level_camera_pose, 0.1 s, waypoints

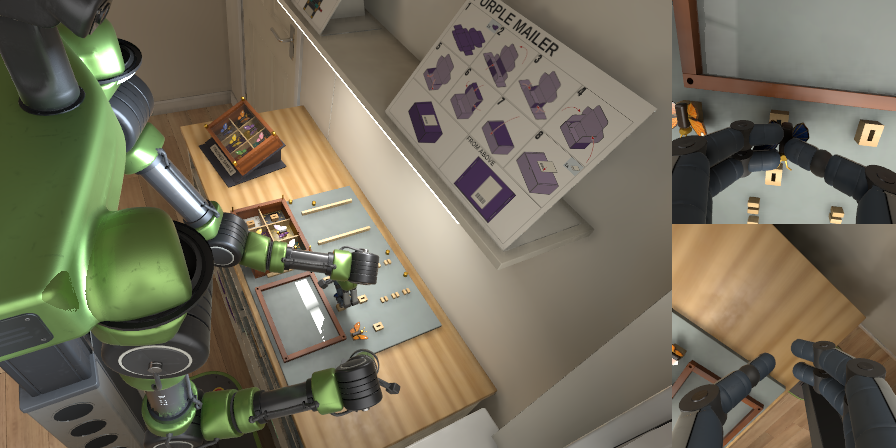R 156 1017 388, 0 100 1, -33 1 -94, 14, tips 0 -16 146, 12 15 147, -12 15 147. L 143 1123 704, 1 100 -4, -43 5 90, 1, tips 0 9 129, 12 -9 131, -12 -9 130. Base. Camera 1982, 8 75 66, 99 -11 0
R539754347500600501467501406014t500500500i500500500m500500500 L536781426501600496457505590001t500500500i500500500m500500500 B500500500

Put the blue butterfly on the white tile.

R539754347501600500467501406014m500499500 L530776431501600496457505590000t500498499i500503499m500502499
